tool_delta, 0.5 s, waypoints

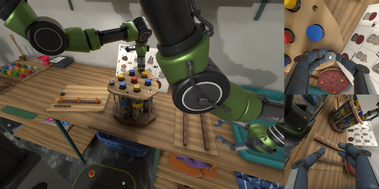R 302 426 290, -62 54 58, -3 -75 66, 32, tips 0 -25 145, 12 24 147, -12 24 147. L -3 367 678, 0 100 -2, -2 2 100, 18, tips 0 17 143, 12 -19 146, -12 -17 145. Base. Camera 604, 0 64 77, 100 0 0

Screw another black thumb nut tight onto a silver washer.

R500500499501501499499t500500500i500500500m500500500 L500500498498500596495t500501500i500499500m500499500 B500500500
